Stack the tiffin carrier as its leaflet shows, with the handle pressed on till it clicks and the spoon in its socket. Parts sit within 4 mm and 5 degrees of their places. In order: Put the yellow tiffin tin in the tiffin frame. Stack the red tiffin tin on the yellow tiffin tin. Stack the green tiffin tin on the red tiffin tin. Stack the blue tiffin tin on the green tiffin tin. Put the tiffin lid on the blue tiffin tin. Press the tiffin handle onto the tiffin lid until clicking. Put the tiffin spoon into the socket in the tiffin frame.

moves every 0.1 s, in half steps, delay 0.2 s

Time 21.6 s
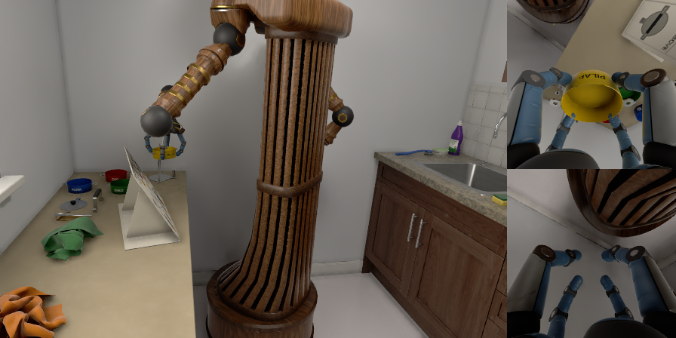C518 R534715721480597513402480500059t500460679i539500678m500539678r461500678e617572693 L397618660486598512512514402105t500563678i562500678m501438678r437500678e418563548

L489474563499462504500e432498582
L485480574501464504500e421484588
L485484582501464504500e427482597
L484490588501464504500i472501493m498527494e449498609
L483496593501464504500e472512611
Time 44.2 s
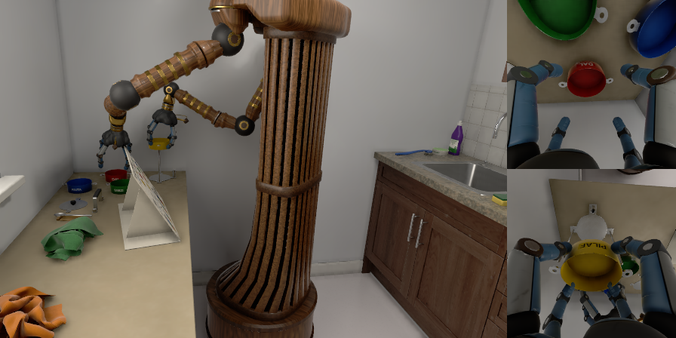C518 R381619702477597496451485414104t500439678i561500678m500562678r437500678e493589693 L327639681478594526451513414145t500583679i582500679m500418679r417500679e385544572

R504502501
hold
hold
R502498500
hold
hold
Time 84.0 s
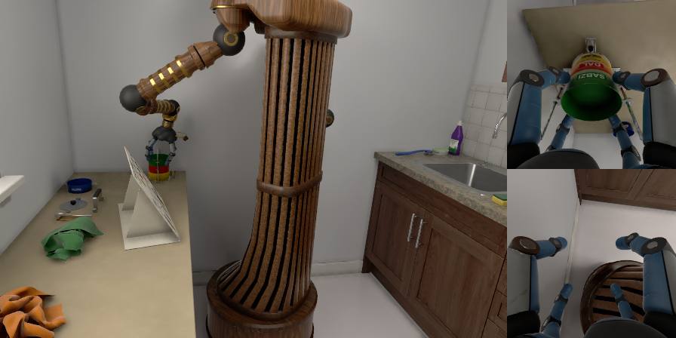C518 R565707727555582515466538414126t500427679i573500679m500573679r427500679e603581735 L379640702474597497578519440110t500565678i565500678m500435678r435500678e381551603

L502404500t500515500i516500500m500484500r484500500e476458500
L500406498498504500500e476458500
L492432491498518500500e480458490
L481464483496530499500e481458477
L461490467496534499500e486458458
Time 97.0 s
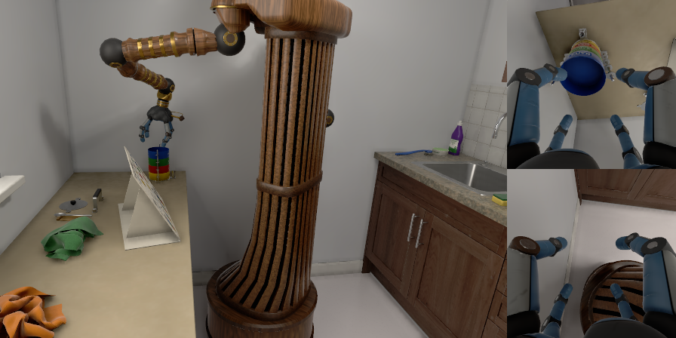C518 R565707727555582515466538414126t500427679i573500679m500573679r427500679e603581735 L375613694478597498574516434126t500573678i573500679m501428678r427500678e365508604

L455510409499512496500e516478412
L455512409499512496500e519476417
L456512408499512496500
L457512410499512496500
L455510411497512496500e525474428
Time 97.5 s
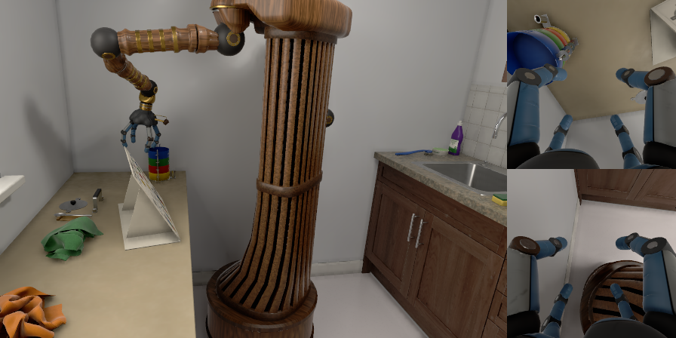C518 R565707726555582515466538414126t500427679i573500679m500573679r427500679e603581735 L362616669481598500565512425126t500573678i573500679m501428678r427500678e368500579

L455512411498514498500e525474438
L455512411500514498500e527474440
L457512410499512496500e528478444
L456510408499512496500e527478450
L455510411499514496500e526480454
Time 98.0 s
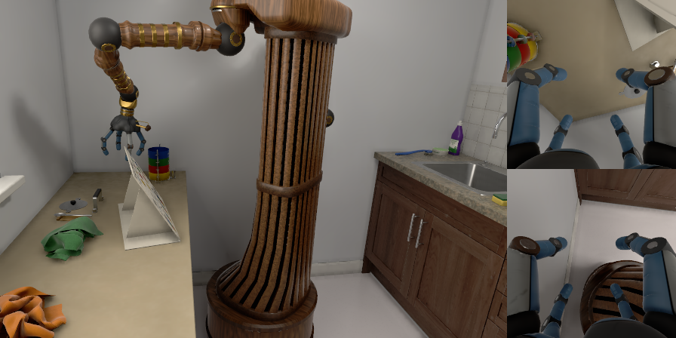C518 R565706726555582515466538414126t500427679i573500679m500573679r427500679e603581735 L350620644484599501556510417126t500573678i573500679m501428678r427500678e376494559

L457510410499514496500e525486461
L455510411500512498500e524488465
L455510411500512498500e524492465
L457512410498512498500e529514460
L457516412498512498500e536536455
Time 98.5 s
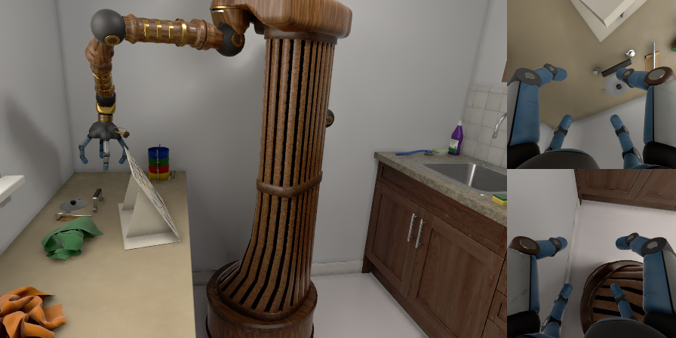C518 R565707726555582515466538414126t500427679i573500679m500573679r427500679e603581735 L337623619488599503545508411126t500573678i573500679m501428678r427500678e384489547

Re500504498 L462530416499514496500e527544469
L461540422499516496500e512536488
L471554442500516498500
L481558461500514498500e510562498
L492550479498510498500e514568497
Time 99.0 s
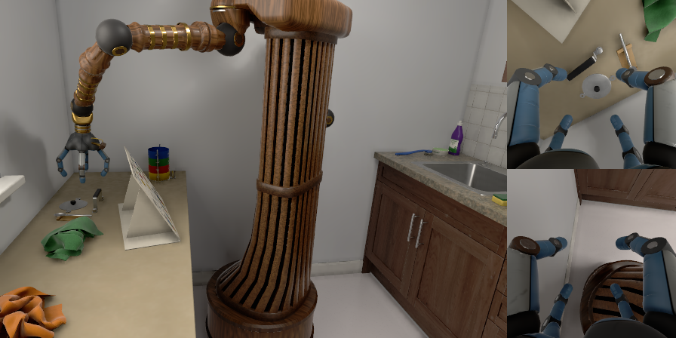C518 R565706726555582515466538414126t500427679i573500679m500573679r427500679e603581735 L326632597493600504532506406126t500573678i573500679m501428678r427500678e391496538

L501534494498506500500
L504516501
hold
hold
hold
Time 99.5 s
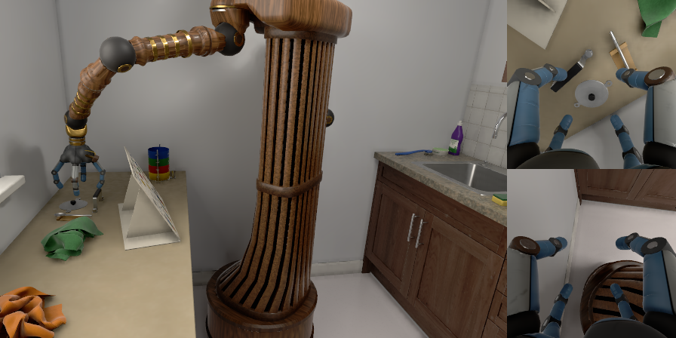C518 R565706726555582515466538414126t500427679i573500679m500573679r427500679e603581735 L324642593494600504526505403126t500573678i573500679m501428678r427500678e393509538

hold
hold
hold
L502496502
L503496504
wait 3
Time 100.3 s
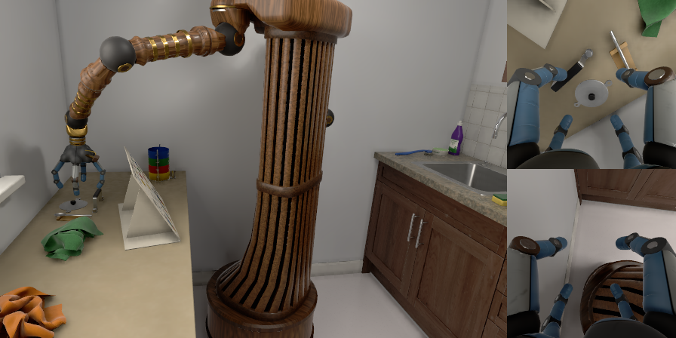C518 R565706726555582515466538414126t500427679i573500679m500573679r427500679e603581735 L324642593494600503526505404126t500573678i573500679m501428678r427500678e393509538

L495504505500502500500t500494500i494500500m499506500r506500500
L486510511500504500500t500488500i489500500m499512500r512500500
L480514514500506500500t500488500i488500500m500512500r512500500
L476514515500506502500t500488500i488500500m500512500r512500500
L476514515500506502500t500489500i488500500m500512500r512500500
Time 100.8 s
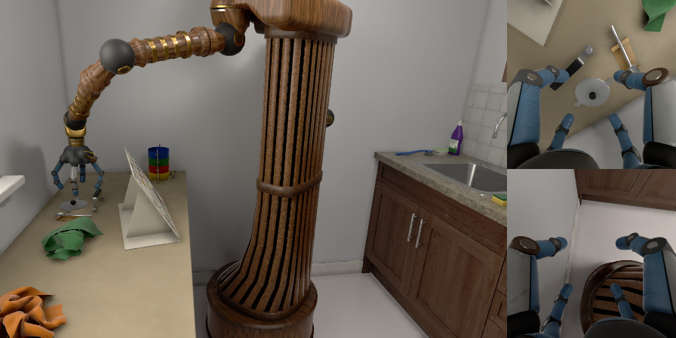C518 R565706726555582515466538414126t500427679i573500679m500573679r427500679e603581735 L322643594494600504524505403116t500568678i568500679m500432678r432500678e391511540

L478514514500506500500t500489500i488500500m500511500r511500500
L478516514498506500500t500489500i488500500m500511500r511500500
L480518514498506502500t500489500i488500500m500511500r511500500
L484522511500504502500t500489500i488500500m500511500r511500500
L487524508500504502500t500489500i488500500m500511500r511500500e488520525
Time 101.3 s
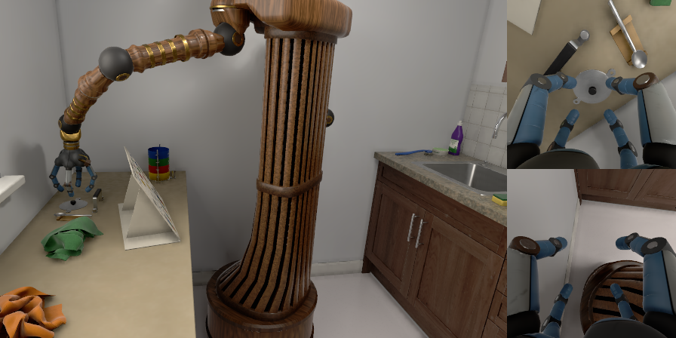C518 R565706726555582515466538414126t500427679i573500679m500573679r427500679e603581735 L314649598495600504518505402077t500548678i549500679m500451678r451500678e388517547

L493528507t500489500i488500500m500511500r511500500
L497530505t500490500i489500500m500511500r511500500
L498530502t500496500i495500500m500506500r510500500
L502530500t500496500i495500500m500505500r505500500
L502528500t500499500i497500499m500502499r502500499
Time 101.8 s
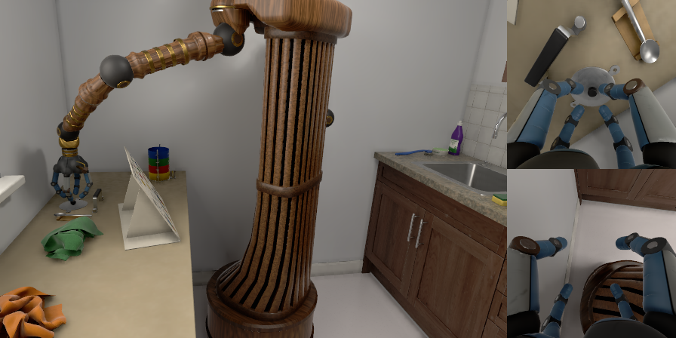C518 R565706726555582515466538414126t500427679i573500679m500573679r427500679e603581735 L311657600495600504516505401045t500531679i532500679m500467679r466500679e386523552

L502522500t500492497i488500495m500511495r509500495
L504512501t500499500i498500499m500501500r502500500
Lt500494497i490500495m500510496r510500496
Lt500503502i505500503m500496503r496500503
Lt500498499i497500499m500502499r502500499
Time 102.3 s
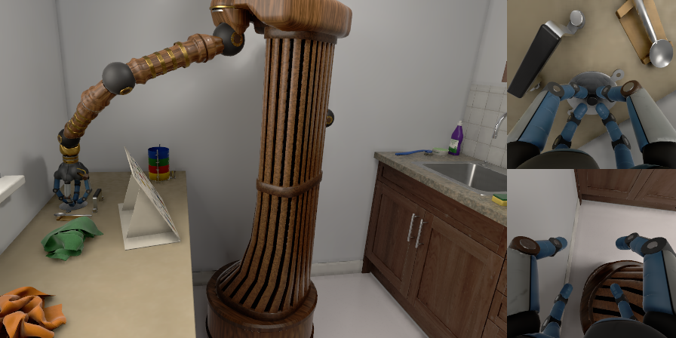C518 R565706726555582515466538414126t500427679i573500679m500573679r427500679e603581735 L311663600494600504516505401033t500526677i524500676m500474677r474500677e386529555

Lt500504502i507500503m500495503r494500503
Li504500502
hold
hold
L500496500t500495500i495500500m500505500r505500500
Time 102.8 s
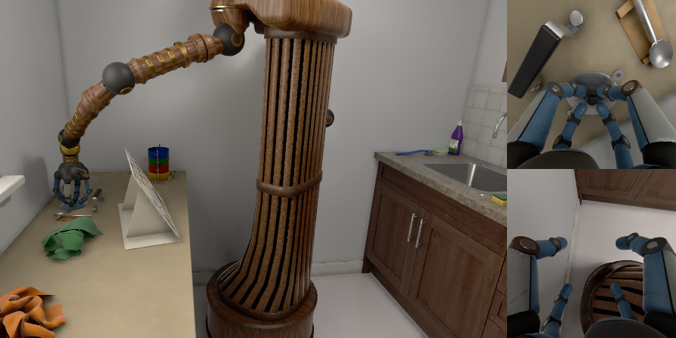C518 R565706726555582515466538414126t500427679i573500679m500573679r427500679e603581735 L311663600494600504516505401035t500528678i527500678m500473678r473500678e386529555

Lt500489500i490500500m500510500r511500500
Lt500488500i488500500m500512500r512500500
Lt500498499i496500498m500504498r503500498
Lt500494496i488500494m500511494r511500494
Lt500490494i484500490m500516490r516500490
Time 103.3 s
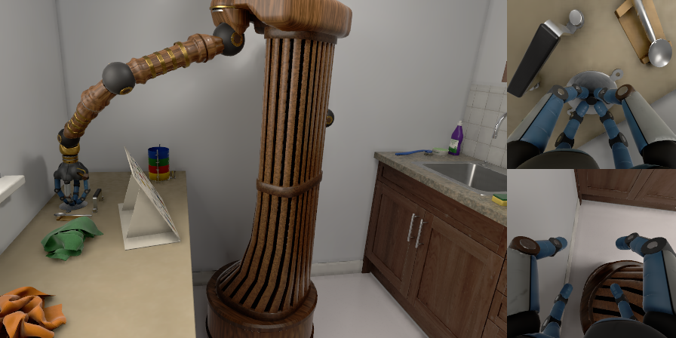C518 R565706726555582515466538414126t500427679i573500679m500573679r427500679e603581735 L311663600494600504516505401018t500518679i519500679m500480679r480500679e386529555

hold
L500494500t500491496m500514493
L502480502i486500493e495484497
L502462502e496470489
L504438501e498456478
L507418505t500490494i484500490m500516491r517499491e499444472
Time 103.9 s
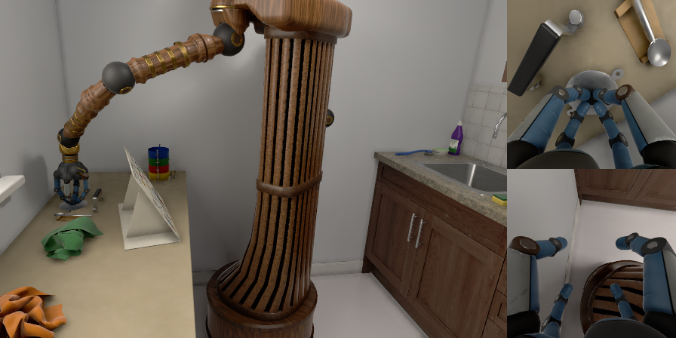C518 R565706726555582515466538414126t500427679i573500679m500573679r427500679e603581735 L311663600494600504516505401015t500518677i517500677m500483677r482500677e386527555

L513406516t500488493i481500489m500518490r519499490e499436472
L524406530t500486492i479500487m500520488r521499488e496434478
L537416546e494438487
L548430560
L558448571m499520488
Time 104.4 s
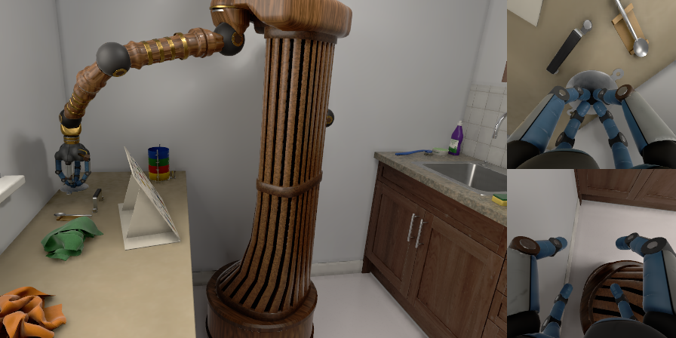C518 R565706726555582515466538414126t500427679i573500679m500573679r427500679e603581735 L313641603493600504516505401014t500517677i516500677m500483677r482500677e385511548

L561462578e490474510
L564472582e484482521
L564476582e480484526
L564476582e481492528
L566476581e480494532
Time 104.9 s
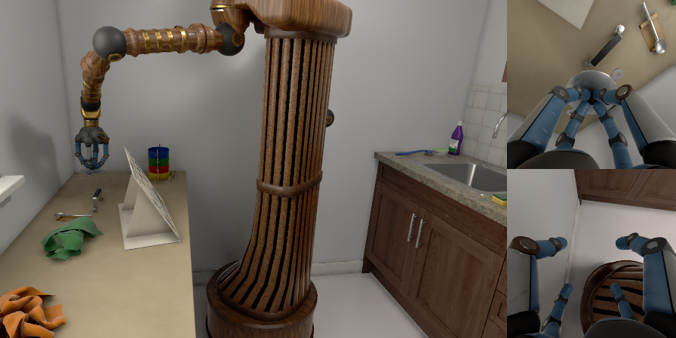C518 R565706726555582515466538414126t500427679i573500679m500573679r427500679e603581735 L328628623493600504516505401014t500517677i516500677m500483677r482500677e383501549

L566476581e478496537
L566478581e477500541
L564478582e477504543
L564478580e476502547
L564478580e477504549
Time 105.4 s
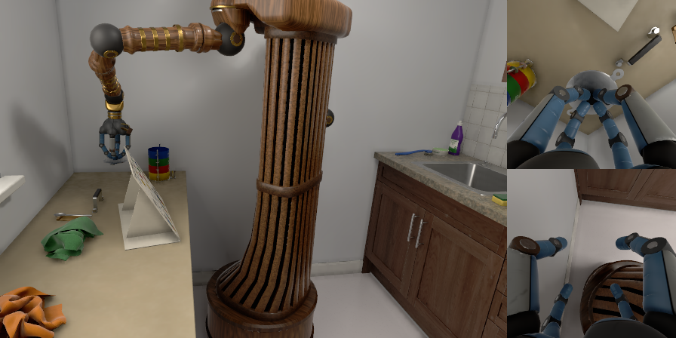C518 R565707726555582515466538414126t500427679i573500679m500573679r427500679e603581735 L345622645494600504516505401014t500517677i516500677m500483677r482500677e377499557

L564476582e476508557
L566476581e477510561
L566478581e477508563
L564478580e478506567
L564478580e479508575
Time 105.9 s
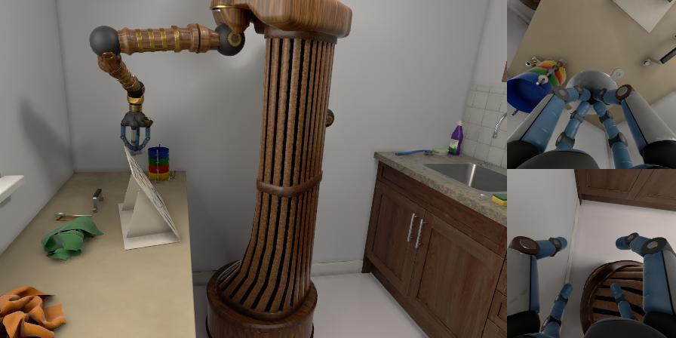C518 R565706726555582515466538414126t500427679i573500679m500573679r427500679e603581735 L362617667494600504516505401014t500517677i516500677m500483677r482500677e371500571

L564480582e482512577
L566486579e485514582
L560496572
L550506562
L534518538
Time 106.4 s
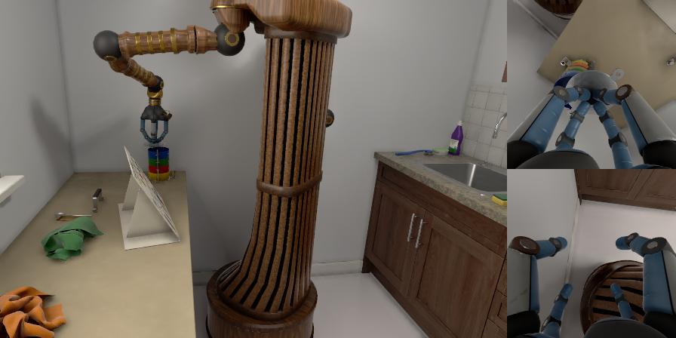C518 R565707726555582515466538414126t500427679i573500679m500573679r427500679e603581735 L379612690494600504516505401014t500517677i516500677m500483677r482500677e365503592

L518522519502502500500
L505514505
L502504498
hold
hold
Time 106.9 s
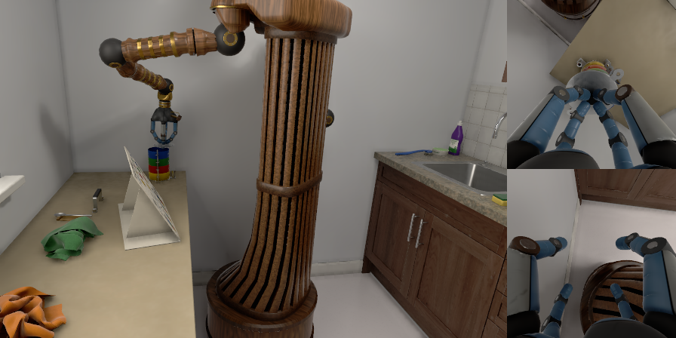C518 R565707727555582515466538414126t500427679i573500679m500573679r427500679e603581735 L387616700494600504515505401014t500517677i516500677m500483677r482500677e365508603

hold
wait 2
L502500498
hold
L502498498
hold
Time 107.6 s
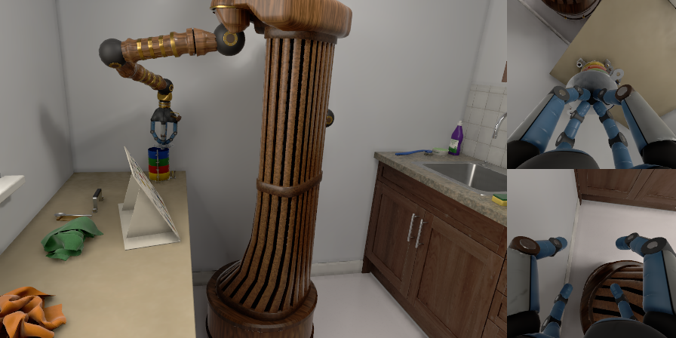C518 R565707727555582515466538414126t500427679i573500679m500573679r427500679e603581735 L386616699494600504515505401014t500517677i516500677m500483677r482500677e365509602

hold
L488500502
L475500507500500498500
L467502510499500496500e499498506
L465506511499498496500e499500508
L477514506e500504510
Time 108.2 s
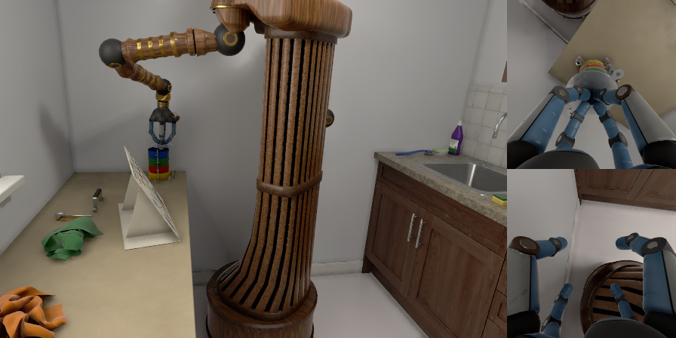C518 R565707726555582515466538414126t500427679i573500679m500573679r427500679e603581735 L385616700494600504515505401014t500517677i516500677m500483677r482500677e365509602

L494520501e501510506
L502520498
L502516498
L502508498
Lm498519489r522500487
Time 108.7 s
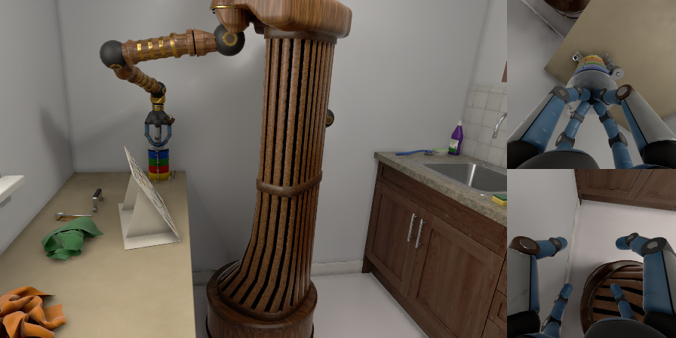C518 R565707727555582515466538414126t500427679i573500679m500573679r427500679e603581735 L379620702497600504516504401014t500517677i516500677m500483677r482500677e365510604

hold
hold
L502500500t500493496i489500494m499510494r511500494
L502502500t500501500i499500500m500501500r501500500
L502500498i501500500m500499500r499500500
L502496498t500501500i502500500m500498500r498500500
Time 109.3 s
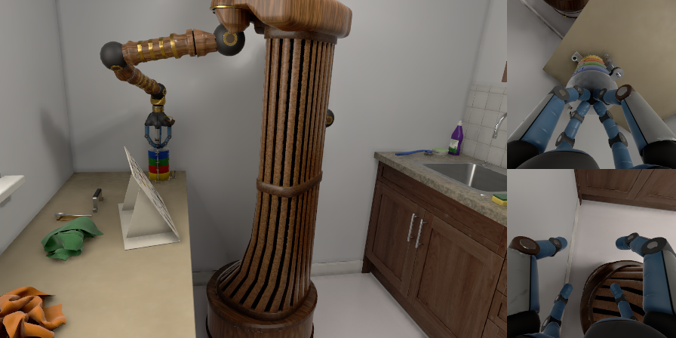C518 R565707726555582515466538414126t500427679i573500679m500573679r427500679e603581735 L379622701497600504516504401015t500517677i517500677m500483677r482500677e365511604

L500482498t500502499i502500499m500498499r498500499
L495468495t500503499i502500499m500498499r498500499
L473466477t500509500i510500500m500491500r491500500
L448472459498500502500t500515501i516500501m500485501r485500501e499470462
L427486446t500518502i520500502m500480502r481500502e501472453
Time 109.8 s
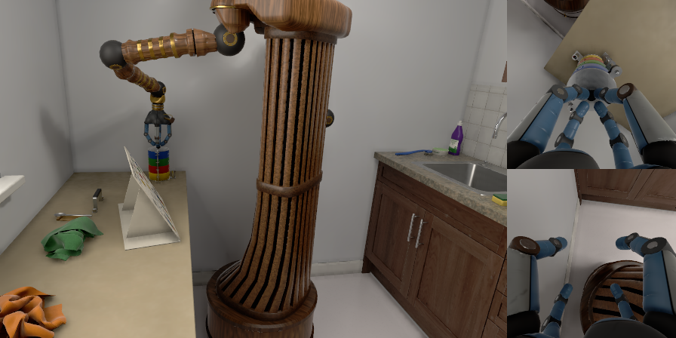C518 R565707727555582515466538414126t500427679i573500679m500573679r427500679e603581735 L378620701497600504516504401019t500520677i519500677m500481677r480500677e365509603

L418498440t500519501i521500501m500479501r480500501e505482448
L415506436498498500500t500519501i520500501m500480501r480500501e507492450
L415508438t500519500i520500500m500480500r480500500e508492454
L415508438t500518500i519500500m500481500r480500500e508494458
L417508436498500502500t500518500i519500500m500481500r481500500e509500462
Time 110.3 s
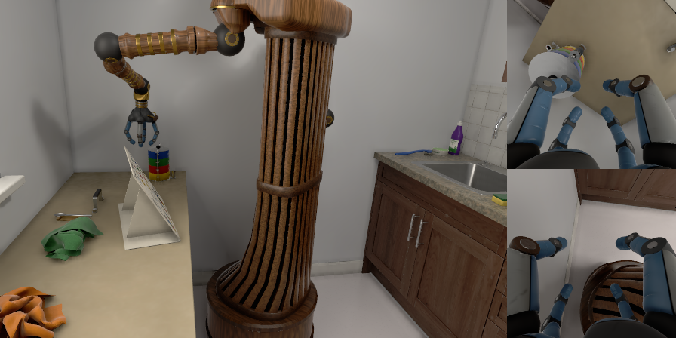C518 R565707726555582515466538414126t500427679i573500679m500573679r427500679e603581735 L358616687496600503516503401070t500546679i544500679m500456678r456500679e366504590

L424508431t500518500i519500500m500481500r481500500e510502464
L431508425498498502500t500517500i518500500m500482500r482500500e512498457
L445510415i513500500m500487500e515496450
L460510406498498502500e520496441
L479510398499498504500e524496434
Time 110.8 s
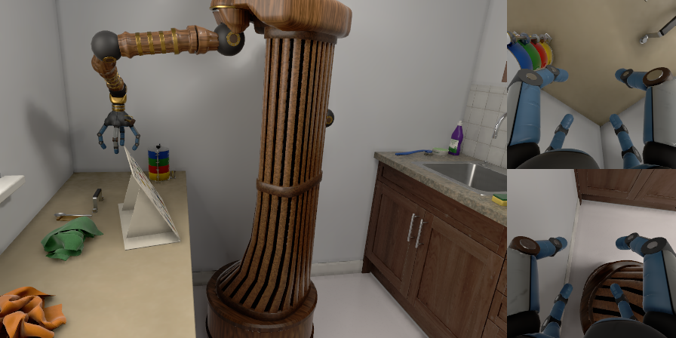C518 R565707726555582515466538414126t500427679i573500679m500573679r427500679e603581735 L336619668495600502517502401127t500574679i573500679m500427679r427500679e369503578

L497508395e528492432
L511508396498500502500
L520510399
L524508398498498500500
L524508398498498500500e541484433
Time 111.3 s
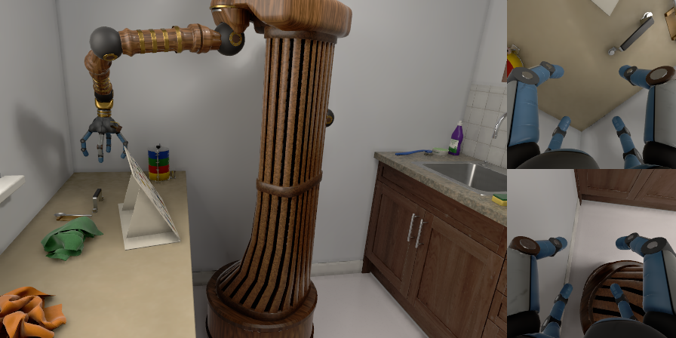C518 R565706726555582515466538414126t500427679i573500679m500573679r427500679e603581735 L331622641493600501518502402139t500580679i580500679m500420679r420500679e377501559

L524512398
L522516402498500502500
L522524410
L519530425498498500500
L514532453
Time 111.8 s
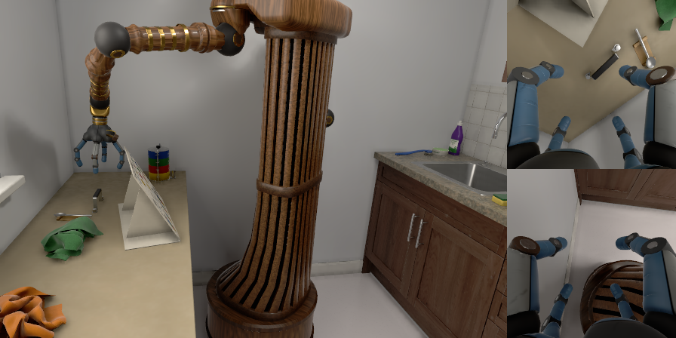C518 R565706726555582515466538414126t500427679i573500679m500573679r427500679e603581735 L337626613492600500518501402139t500580679i580500679m500420679r420500679e389498539

L507530480e504510497
L503516495e497506505
L502502500
hold
hold
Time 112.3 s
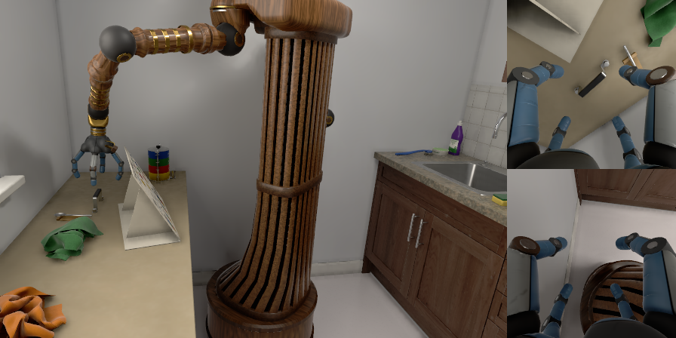C518 R565706726555582515466538414126t500427679i573500679m500573679r427500679e603581735 L340634601492600499519501402139t500580679i580500679m500420679r420500679e394501534

hold
hold
hold
hold
hold
L502496502
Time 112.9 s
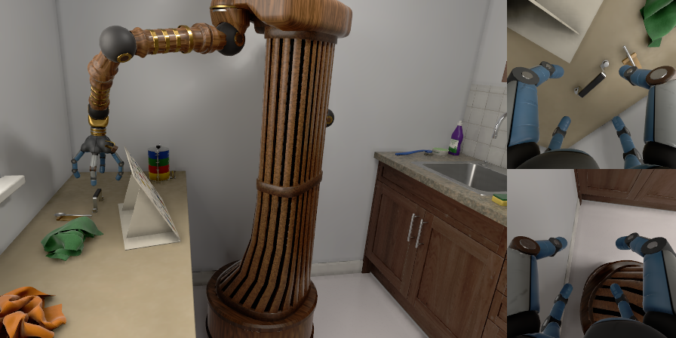C518 R565706726555582515466538414126t500427679i573500679m500573679r427500679e603581735 L340634601492600499519500402139t500580679i580500679m500420679r420500679e394501534

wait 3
L498514502498500502500t500494500i495500500m500505500r505500500
L494532503i490500500
L494548503i495500500m500505500r505500500
L492556501t500495500i495500500m500505500r505500500
L496558503i497500500m500505500r505500500
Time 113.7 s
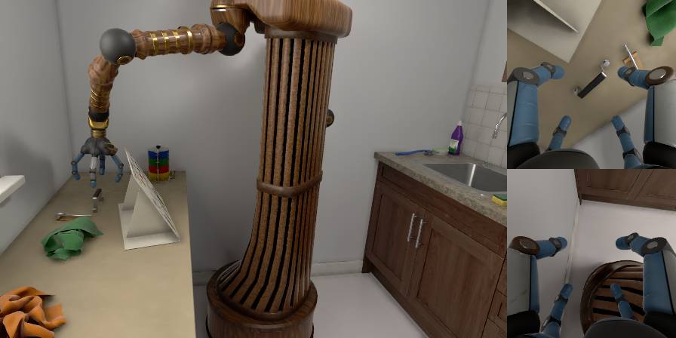C518 R565707726555582515466538414126t500427679i573500679m500573679r427500679e603581735 L339637602491600498519500402132t500575679i576500679m500423679r423500679e394504536

L498552502t500501500i499500500m500501500r501500500e506552509
L502544502t500496500i492500500m500508500r508500500e516558501
L504532499t500498500i499500500m500502500r502500500e514546501
L502516500t500494499i492500499m500508499r508500499
Lt500501500i502500500m500499500r499500500
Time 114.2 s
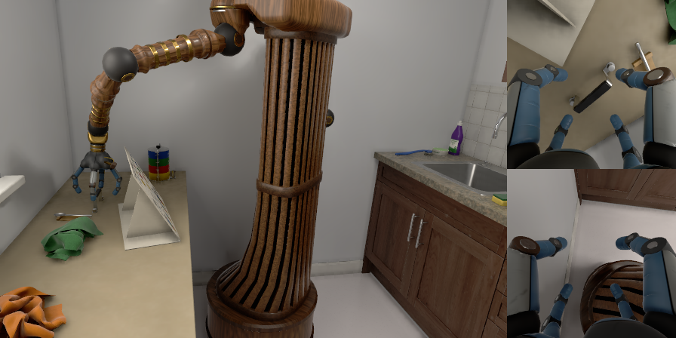C518 R565706726555582515466538414126t500427679i573500679m500573679r427500679e603581735 L337653602492600498519500402124t500572679i570500679m500429679r429500679e394518539

Lt500501500
hold
hold
hold
L502498502t500497500i497500500m500503500r503500500
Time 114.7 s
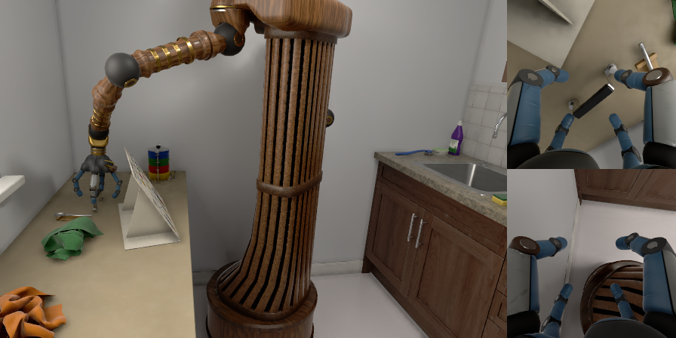C518 R565707726555582515466538414126t500427679i573500679m500573679r427500679e603581735 L337655602491600498519500402118t500569679i568500679m500432679r432500679e395521539

L502500502t500492500i491500500m500508500r509500500
Lt500488500i488500500m500512500r512500500
Lt500488500i488500500m500512500r512500500
Lt500497499i495500499m500505499r505500499
Lt500488497i482500495m500520495r518500495
Lt500475492i467500488m500537488r533500488
L502494502t500467489i459500483m500546482r541500483
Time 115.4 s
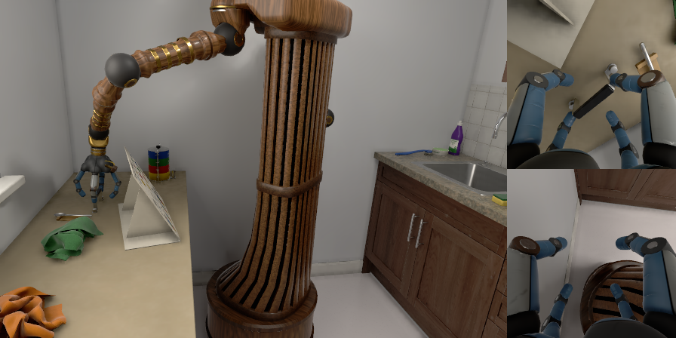C518 R565706726555582515466538414126t500427679i573500679m500573679r427500679e603581735 L337655602491600498519500402100t500560679i557500679m500440679r443500679e395521539

L502480502i472500487r528500487
L502462502t500466489i487500496m500545483r512500496
L502440502t500471492i506500506m499538488r493500506
L503420506t500478495i516500510m498530492r485500509
L506408519t500484497i521500510m498522495r481500509e492438489
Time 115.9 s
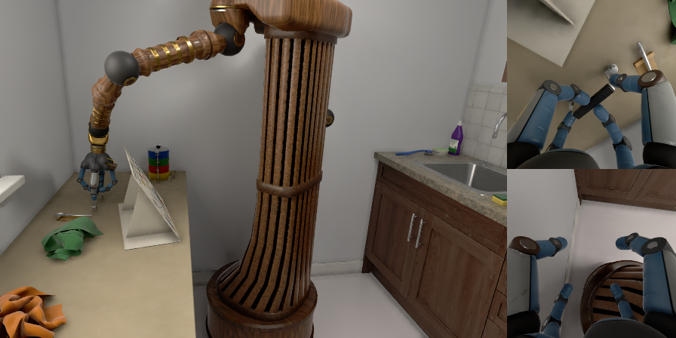C518 R565706726555582515466538414126t500427679i573500679m500573679r427500679e603581735 L337651602491600498519500402097t500558678i517500663m501442678r481500664e395519538

L509406535500502500500t500488498i520500507m500518497r482500507
L511414557t500490499i516500505m501514498r485500505
L514430575t500492499i512500503m501512498r489500503
L516448588e461478542
L518462596500502498500t500491498i502500500m500514497r498500500
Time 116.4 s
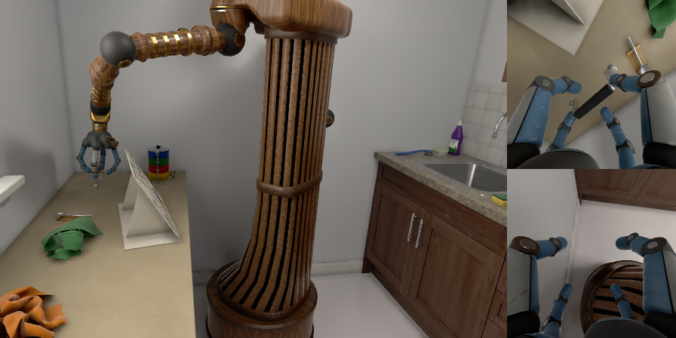C518 R565706726555582515466538414126t500427679i573500679m500573679r427500679e603581735 L338630608490599498519500402098t500558679i539500675m500440679r461500675e393505536

L519470600t500488497i496500499m500518496r503500499
L521474600t500485496i491500497m499522495r508500497
L524474597t500484496i490500497m499524494r509500497e460500560
L529474598i494500498m500523494e461500564
L534474595t500486497i499500500m500521495r501500500e464504568
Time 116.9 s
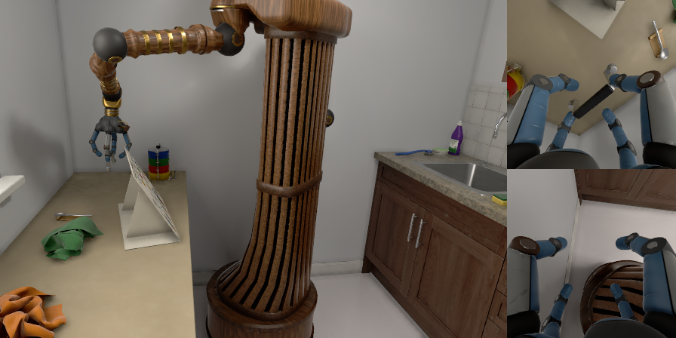C518 R565707726555582515466538414126t500427679i573500679m500573679r427500679e603581735 L342618635491600498518500402098t500558679i543500676m500440679r456500676e382503549

L542476594500502500500t500488497i504500501m500519496r497500501e467504565
L549474589t500490498i506500502m500516497r494500502e471504564
L557474585t500491498i507500502m500514497r493500502e475506562
L564474582502502500500i506500502r494500502e477502561
L569476575t500490498i501500501m500516497r499500501e479504563
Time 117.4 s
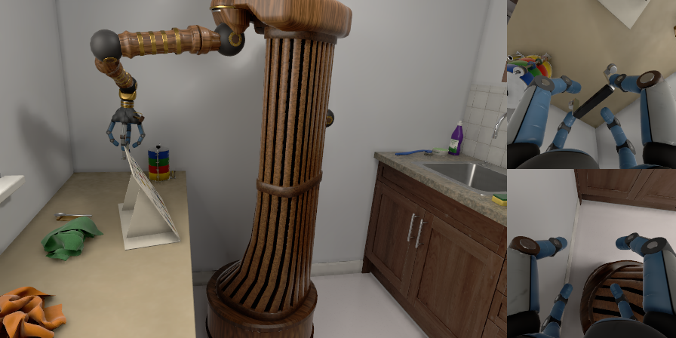C518 R565707726555582515466538414126t500427679i573500679m500573679r427500679e603581735 L352612661491600498517499401098t500558679i541500675m500440679r459500675e373503567

L572476572t500487497i495500499m500521496r505500499e481504563
L574476572t500485496i492500497m500523494r508500497e482506568
L574478572i494500498m500522495r506500498e484508576
L572482572t500487497i499500500m500520496r501500500e486510580
L569494564500502500500t500488497i503500501m500518496r497500501
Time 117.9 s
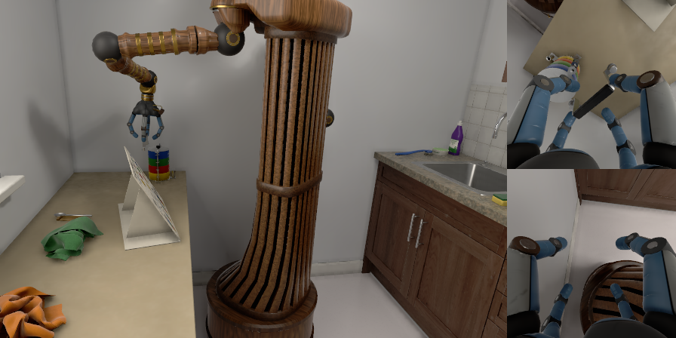C518 R565706726555582515466538414126t500427679i573500679m500573679r427500679e603581735 L368606680491600499516500401098t500558679i543500676m500440679r457500676e367504585

L559508554t500490498i505500502m500516497r495500502
L537518534t500491498i506500501m500515497r494500501
L519522517i505500501m500514497r495500501
L507514503i502500500m500515497r497500500
Lt500487497i497500499m500519496r503500499
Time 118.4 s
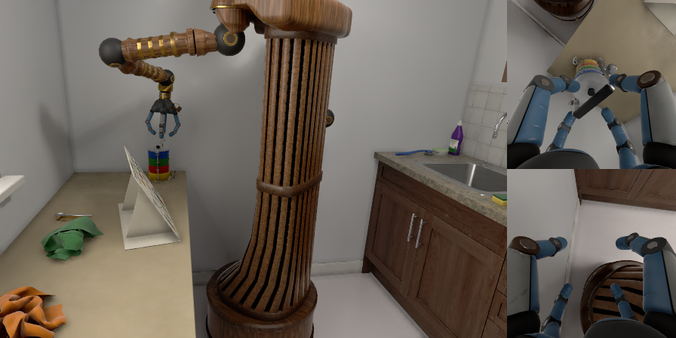C518 R565707727555583515466538414126t500427679i573500679m500573679r427500679e603581735 L386606699491600498516500401098t500558679i543500676m500440679r457500676e365509603

L502498498t500484496i491500497m500525494r509500497
Lt500482496i489500497m500527493r511500497
Lt500483496i493500498m500526494r507500498
Lt500485496i499500500m500523494r501500500
Lt500488497i506500502m500519496r494500502
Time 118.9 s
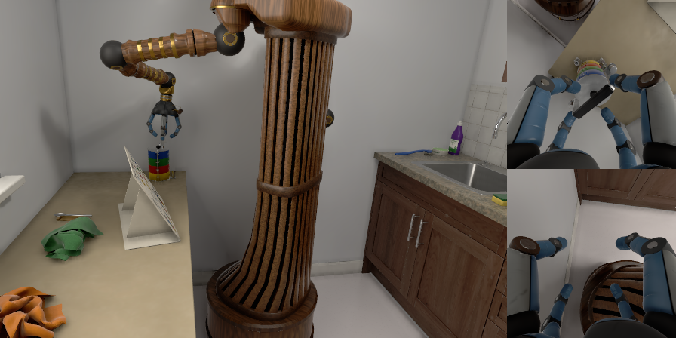C518 R565707726555582515466538414126t500427679i573500679m500573679r427500679e603581735 L387608699491600498516500401098t500558679i538500674m500441679r462500674e365510604

Lt500490498i509500503m500515497r491500503
Lt500492499i510500503m500512498r490500503
hold
L502498498t500490498i501500500m500515497r499500500
L501500496t500486497i495500499m500519496r505500499
